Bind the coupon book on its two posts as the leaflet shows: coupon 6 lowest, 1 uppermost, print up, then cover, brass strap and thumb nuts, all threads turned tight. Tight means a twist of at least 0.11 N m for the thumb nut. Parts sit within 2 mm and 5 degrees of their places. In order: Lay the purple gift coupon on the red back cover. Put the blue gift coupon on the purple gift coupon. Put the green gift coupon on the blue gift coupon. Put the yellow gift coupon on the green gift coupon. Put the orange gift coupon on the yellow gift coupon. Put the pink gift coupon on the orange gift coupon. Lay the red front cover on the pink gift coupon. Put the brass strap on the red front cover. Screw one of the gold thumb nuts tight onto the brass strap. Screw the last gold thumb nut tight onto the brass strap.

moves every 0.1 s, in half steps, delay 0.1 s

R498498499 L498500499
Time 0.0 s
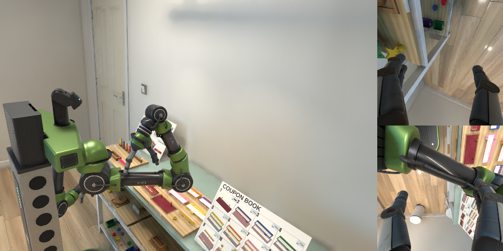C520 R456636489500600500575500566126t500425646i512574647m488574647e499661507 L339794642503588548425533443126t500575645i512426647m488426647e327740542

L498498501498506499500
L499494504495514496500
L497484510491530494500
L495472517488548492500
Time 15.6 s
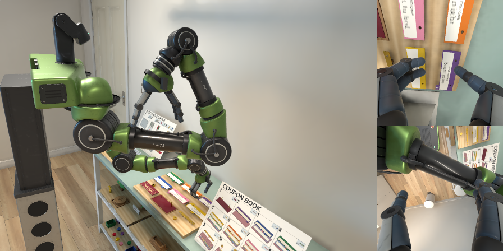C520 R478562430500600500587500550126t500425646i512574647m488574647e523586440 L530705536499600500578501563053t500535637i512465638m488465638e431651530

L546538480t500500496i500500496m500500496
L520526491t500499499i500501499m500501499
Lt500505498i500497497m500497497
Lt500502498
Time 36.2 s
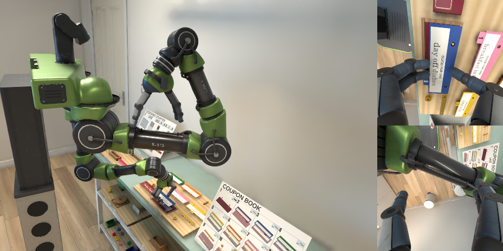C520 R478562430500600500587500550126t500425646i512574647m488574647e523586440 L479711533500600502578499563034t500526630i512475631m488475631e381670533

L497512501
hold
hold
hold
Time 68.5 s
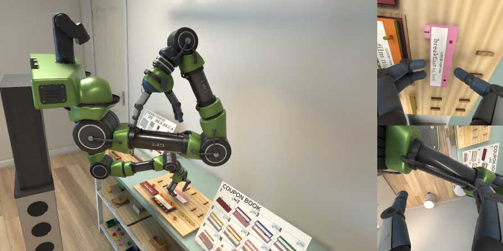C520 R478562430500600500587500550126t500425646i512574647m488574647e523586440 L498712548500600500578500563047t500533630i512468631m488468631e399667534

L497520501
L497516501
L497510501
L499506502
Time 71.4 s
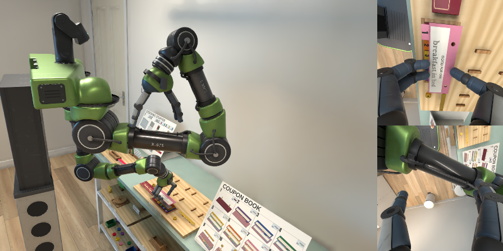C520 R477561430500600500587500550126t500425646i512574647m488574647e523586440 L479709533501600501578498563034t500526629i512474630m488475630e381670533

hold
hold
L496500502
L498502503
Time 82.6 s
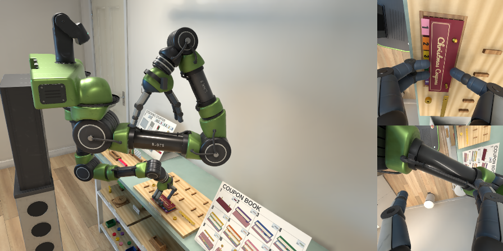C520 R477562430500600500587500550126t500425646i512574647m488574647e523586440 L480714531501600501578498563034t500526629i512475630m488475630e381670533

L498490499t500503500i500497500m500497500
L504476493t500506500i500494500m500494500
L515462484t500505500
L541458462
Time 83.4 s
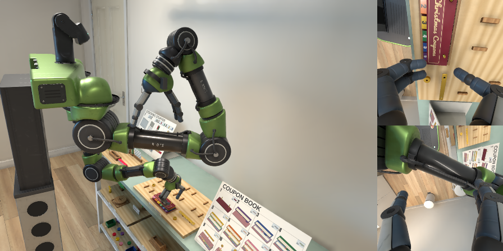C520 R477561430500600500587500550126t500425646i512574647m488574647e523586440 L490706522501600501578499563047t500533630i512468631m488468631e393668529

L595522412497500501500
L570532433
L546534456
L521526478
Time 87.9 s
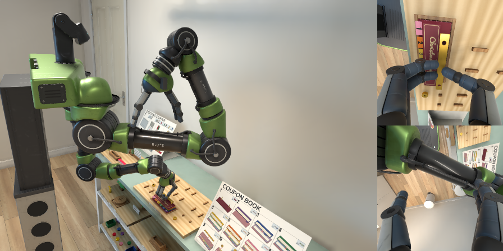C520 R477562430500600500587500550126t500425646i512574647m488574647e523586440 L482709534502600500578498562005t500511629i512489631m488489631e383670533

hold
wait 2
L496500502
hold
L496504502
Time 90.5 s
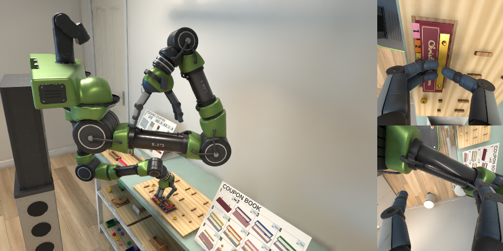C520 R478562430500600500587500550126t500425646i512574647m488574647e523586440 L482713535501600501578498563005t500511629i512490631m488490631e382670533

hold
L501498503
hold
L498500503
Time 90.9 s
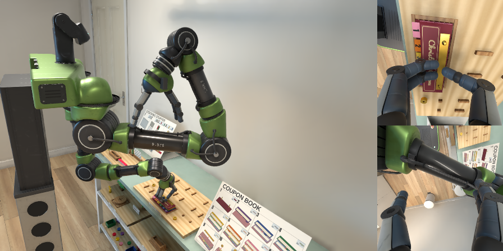C520 R477562430500600500587500550126t500425646i512574647m488574647e523586440 L482713535501600501578498562005t500511629i512490631m488490631e382670533

hold
L496502499
hold
hold
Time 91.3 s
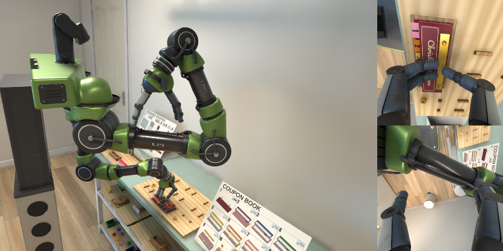C520 R478562430500600500587500550126t500425646i512574647m488574647e523586440 L482713535501600501578498562005t500511629i512490631m488490631e382670533

L497500501
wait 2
Lt500498499i500502499m500502499
L497498501t500501500i500501500m500501500
L497496501t500502500i500498500m500498500
L497492501t500503500i500497500m500497500
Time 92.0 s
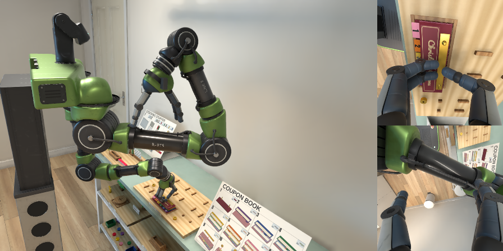C520 R478562430500600500587500550126t500425646i512574647m488574647e523586440 L482713535501600501578498562005t500512629i512490631m488490631e382670533

L497486501t500507500i500492500m500492500
L497480501t500510501i500489500m500489500
hold
Lt500505500i500495500
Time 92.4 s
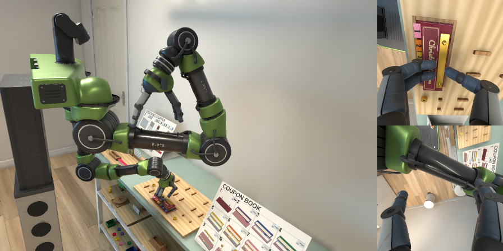C520 R478562430500600500587500550126t500425646i512574647m488574647e523586440 L482711535501600501578498562018t500518629i512483631m488483631e382670533

hold
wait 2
L497498501
R497492501e499496502 L497492501e503494499
R497482501e499486502 L497482501e502482501
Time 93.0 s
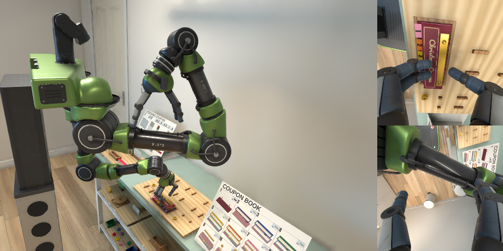C520 R478562430500600500587500550126t500425646i512574647m488574647e523586440 L482710535501600501578498562028t500523629i512478631m488478631e383670533

R494468501e499470502 L497468501e502468501
R494454501e501458503 L497454501e503456499
R494442501e501444503 L497442501e503450499
R496436502e501438503 L497436501e504448501
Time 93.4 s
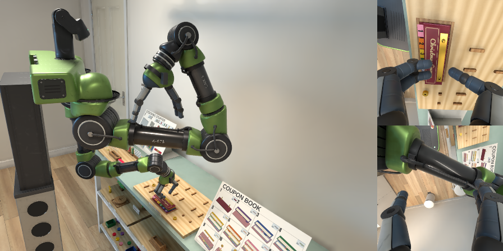C520 R478557430500600500587500550126t500425646i512574647m488574647e523581440 L482706535501600501578498562028t500523629i512478631m488478631e383665533

R497438501e501442503 L497438501e504448501
R497442501e501446503 L497444501e503448499
R496446499e499448502 L497446501e503448499
R494448501e499452502 L497448501e503448499
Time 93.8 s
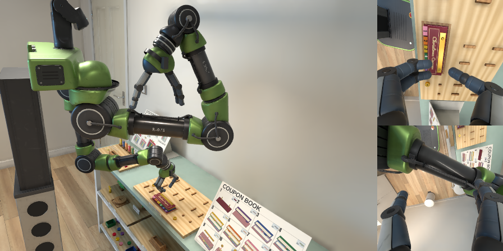C520 R478547430500600500587500550126t500425646i512574647m488574647e523571440 L482696535501600501578498563028t500523629i512478631m488478631e383657533

R494448501e501452503 L497446501e503448499
R494450501e501454503 L497450501e503448499
R496448502e501452503 L497448501e503448499
R496448502e501452503 L497448501e503448499
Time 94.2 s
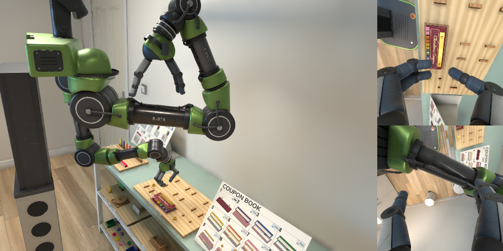C520 R478539430500600500587500550126t500425646i512574647m488574647e523562440 L482688535501600501578498562028t500523629i512478631m488478631e383648533

R497446501e501450503 L497446501e503448499
R496448499e499452502 L497448501e503448499
R496448499e499452502 L497448501e503448499
R494448501e501450503 L497448501e503448499
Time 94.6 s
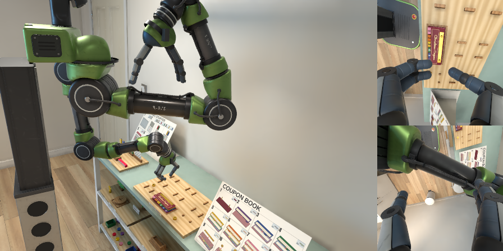C520 R478529430500600500587500550126t500425646i512574647m488574647e523554440 L482678535501600501578498562028t500523629i512478631m488478631e383639533

R494448501e501452503 L497450501e503448499
R496450502e499454504 L497452501e502448501
R496458502e498462503 L497458501e500448500
R496468502e498474503 L497468501e500458500
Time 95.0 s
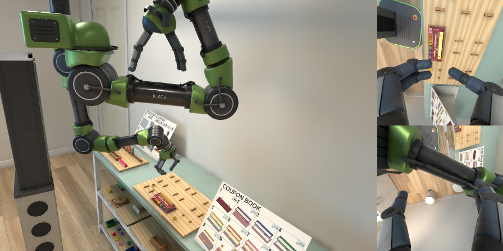C520 R478521430500600500587500550126t500425646i512574647m488574647e523545440 L482670535501600501578498562028t500523629i512478631m488478631e383630533

hold
hold
hold
hold
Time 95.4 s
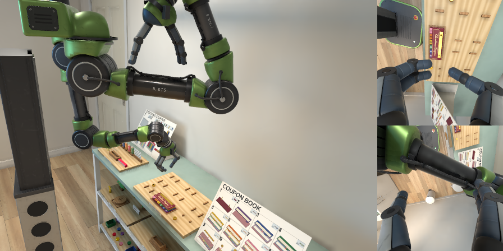C520 R478517430500600500587500550126t500425646i512574647m488574647e523542440 L482666535501600501578498562028t500523629i512478631m488478631e382625533

Lt500503503i500497502m500498502
Lt500515512i500485511m500486511
Lt500534518i500466517m500467517
Lt500544513i500458513m500458513
Li500464504m500464504
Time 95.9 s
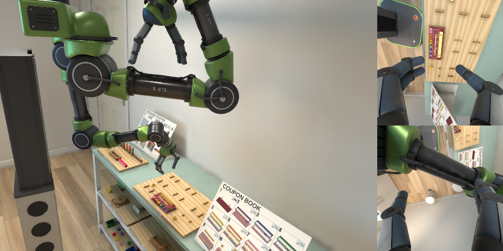C520 R478517430500600500587500550126t500425646i512574647m488574647e523541440 L482666535501600501578498562075t500547645i512454646m488455646e382625533

Lt500516499
Lt500508498i500491498m500491498
hold
Lt500503499i500501500m500500499
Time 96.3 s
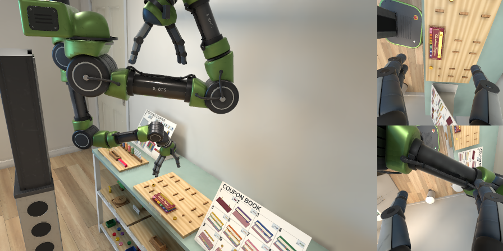C520 R478517430500600500587500550126t500425646i512574647m488574647e523541440 L482666535501600501578498562126t500573646i512427647m488427647e382625533

L495502504500488500500t500491500i500510500m500509500
L493506510500470500500t500488500i500512500m500512500
L489514517498444499500t500489500i500511500m500512500
L484520525497418498500t500490499i500511500m500511500
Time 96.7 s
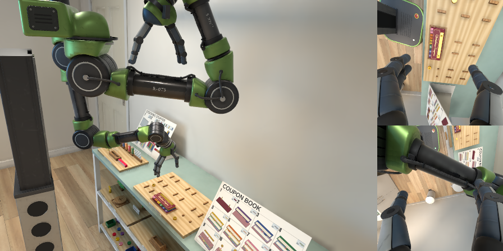C520 R478517430500600500587500550126t500425646i512574647m488574647e523541440 L481667535501600501571499570111t500565646i512437647m488437647e383625533

L479526532495394492500t500490500i500511500m500512500
L476530537494378484500t500489500i500511500m500512500
L475532539491372473500t500489500i500511500m500512500
L472532539490370465500t500489500i500511500m500512500
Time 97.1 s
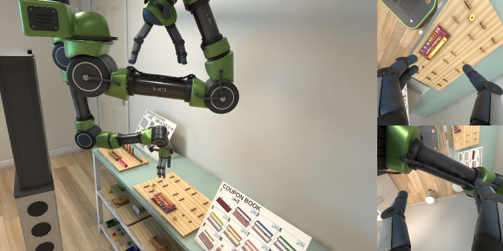C520 R478517430500600500587500550126t500425646i512574647m488574647e523541440 L478671540507600499518500598085t500553646i512450647m488451647e386625532

L471532541485370461500t500489500i500511500m500512500
L471534541478370464500t500489500i500512500m500512500
L471536541472370470500t500489500i500512500m500512500
L474536540466370475500t500488500i500512500m500512500
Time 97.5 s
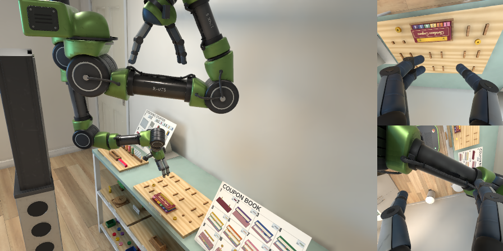C520 R478517430500600500587500550126t500425646i512574647m488574647e523541440 L475676546526597502454511588061t500541646i512462647m488463647e382625533

L476536541463368480500t500488500i500512500m500511500
L476536541459368486500t500492500i500506500m500505500
L476536541459370490500t500494500i500506500m500504500
L475536539458370492500t500496499i500503499m500503499
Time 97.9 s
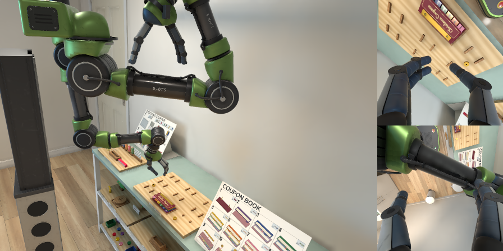C520 R478517430500600500587500550126t500425646i512574647m488574647e523541440 L471684554536593506408534519034t500527646i512475647m488476647e381625534

L475536539458370492500t500491497i500507498m500508498
L475536539458368494500t500496498i500503499m500503499
L476536537460368500500t500501501i500500501m500499501
L479538536461368505500i500498501m500497501
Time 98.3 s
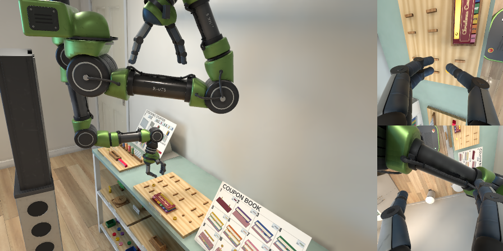C520 R478517431500600500587500550126t500425646i512574647m488574647e523541440 L468690560534594510425533443023t500520644i512480646m488481645e381625536

L480538535462368514500
L482538536466370523500
L483538534468370527500
L484540532474368529500
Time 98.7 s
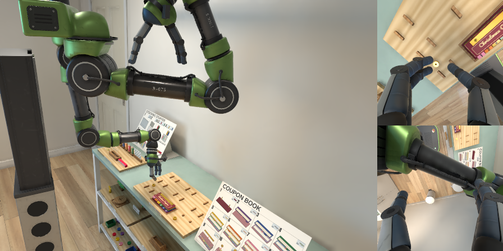C520 R478517431500600500587500550126t500425646i512574647m488574647e523541440 L464697566516598510486512402028t500523646i512478647m488478646e382625538

L483542527481372521500
L485542523489378514500
L487542516494402506500
L492540509499434502500
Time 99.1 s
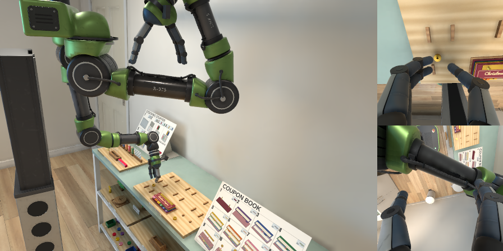C520 R478517431500600500587500550126t500425646i512574647m488574647e523541440 L462704571498600504556504417028t500524646i512478647m488478646e383625539

L493532503500464500500
L497520501
hold
hold
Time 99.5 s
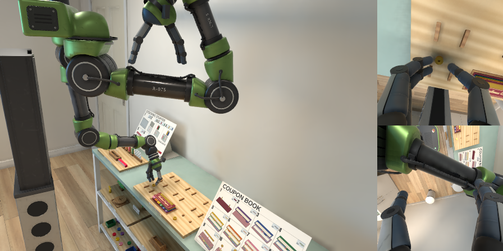C520 R477517431500600500587500550126t500425646i512574647m488574647e523541440 L461709572497600503573504431028t500524646i512478647m488478646e381625538

hold
hold
L496504499500518500500
L493510500502530501500
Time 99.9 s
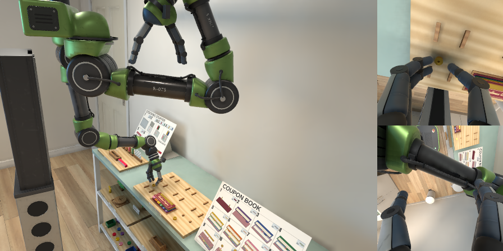C520 R478517431500600500587500550126t500425646i512574647m488574647e523541440 L461709572497600503573504431028t500524646i512478647m488478646e381625538

L494520501502530501500
L494526501
L497524501
L497518501
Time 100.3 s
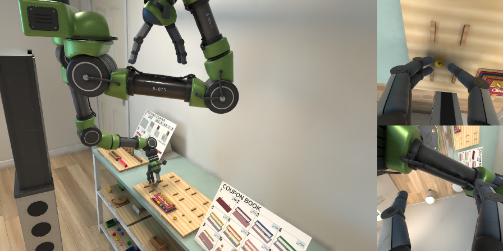C520 R478517431500600500587500550126t500425646i512574647m488574647e523541440 L461712572497600504562505422028t500524646i512478647m488478646e383625540

hold
hold
hold
hold
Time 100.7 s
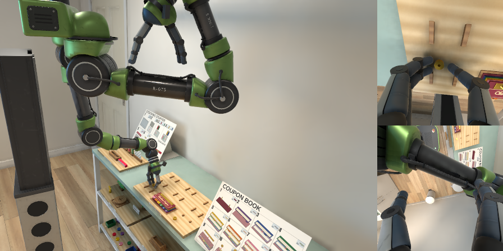C520 R477517430500600500587500550126t500425646i512574647m488574647e523541440 L461714572497600504561505421028t500523646i512478647m488478646e384625540

hold
Lt500494500i500505500m500505500
hold
Lt500494500i500505500
Lt500494500i500505500m500505500
Lt500494500i500505500m500505500
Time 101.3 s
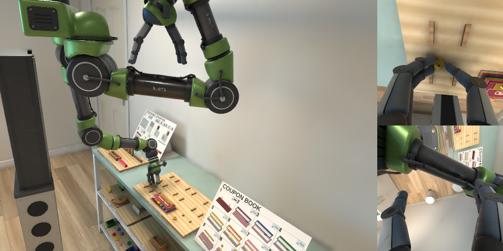C520 R478517431500600500587500550126t500425646i512574647m488574647e523541440 L461715572497600504561505421019t500518646i512483647m488482646e384625540

Lt500494500i500505500m500505500
Lt500500499i500501500m500505500
L497502501t500497499i500503499m500501500
Lt500493497i500505498m500503498
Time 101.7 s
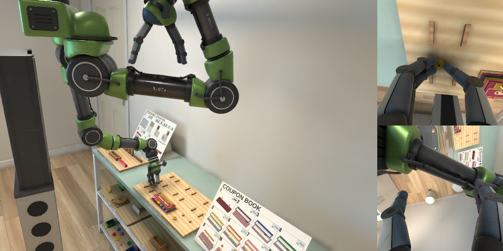C520 R478517430500600500587500550126t500425646i512574647m488574647e523541440 L461714572497600504561505421012t500515646i512485647m488486647e384625540

Lt500490496i500507497m500505497
L497498501t500490496i500508497
L497492501
L497478501
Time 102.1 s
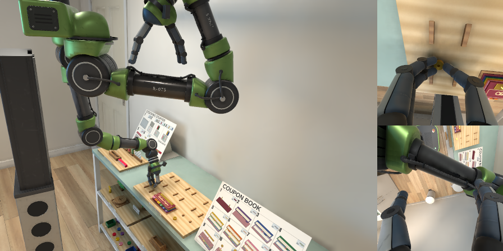C520 R478517431500600500587500550126t500425646i512574647m488574647e523541440 L461715572497600504561505421010t500514645i512485647m488487646e384625540

L498460499t500492497
L505446484500484500500
L522438459500458500500
L538446427500434500500
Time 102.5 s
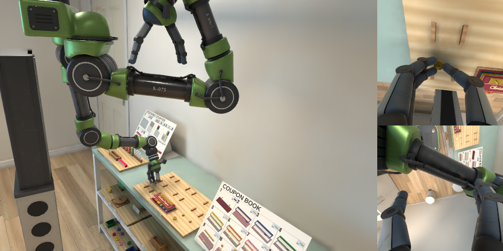C520 R478517431500600500587500550126t500425646i512574647m488574647e523541440 L461709571497600504563505422010t500513645i512485647m488487646e382625539

L553464401498416499500
L559484388499412497500
L556498391499418497500
L547506409498434496500
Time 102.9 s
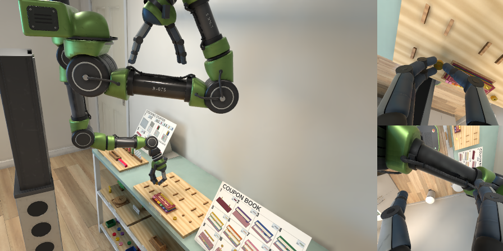C520 R477517430500600500587500550126t500425646i512574647m488574647e523541440 L469703557494600503589507456010t500513645i512485647m488487646e377626535

L534512436498452496500
L521512461498470496500
L508508481499484497500
hold
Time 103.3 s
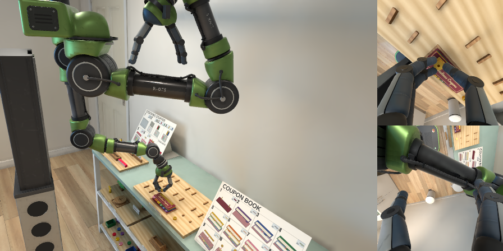C520 R478517430500600500587500550126t500425646i512574647m488574647e523541440 L475704545495600501599505486010t500513645i512485647m488487646e378625534

hold
hold
hold
L497504501
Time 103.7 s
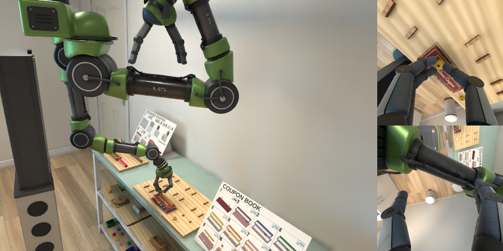C520 R478517430500600500587500550126t500425646i512574647m488574647e523541440 L476705544495600500599505489010t500513645i512485647m488487646e378625534

L497508501
L497510501
L497510501
L497510501
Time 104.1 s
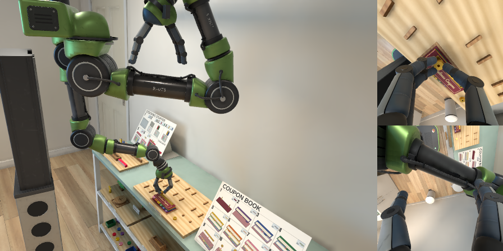C520 R478517431500600500587500550126t500425646i512574647m488574647e523541440 L476706544495600501599505489010t500513645i512485647m488487646e378625534

L498510499
hold
L498504499
Li500509497
